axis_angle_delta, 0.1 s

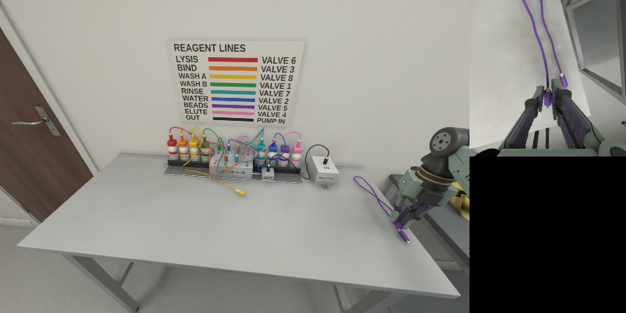R 603 -442 920, -6 3 -100, -38 -93 -1, 13. Base. Head 6 36. Camera 243 9 1365, 81 8 -58, 10 -100 0

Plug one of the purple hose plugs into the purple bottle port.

position: 0.0 0.0 0.4; rotation: -0.38 -0.44 -0.82 0.6; gripper: 0.0
base: 0.0 0.0 0.0
head: 0.0 0.1
